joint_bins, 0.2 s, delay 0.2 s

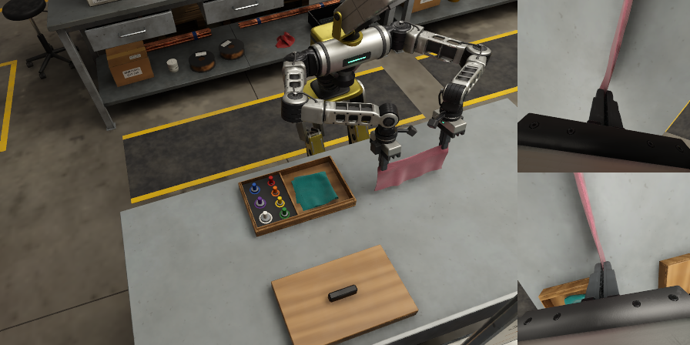R joints 104 29 -98 91 -86 84 -27, 505 -104 153, 17 0 -99, 99 -2 17, 3. L joints 91 33 -81 92 -97 95 -33, 509 136 152, 17 0 -99, -99 2 -17, 3. Torso joints 365. Base. Camera 1192 -738 1238, -60 17 -78, 36 93 -8

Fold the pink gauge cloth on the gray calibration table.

128 128 128 128 128 128 128 0 128 128 128 128 128 128 128 0 128 128 128 128
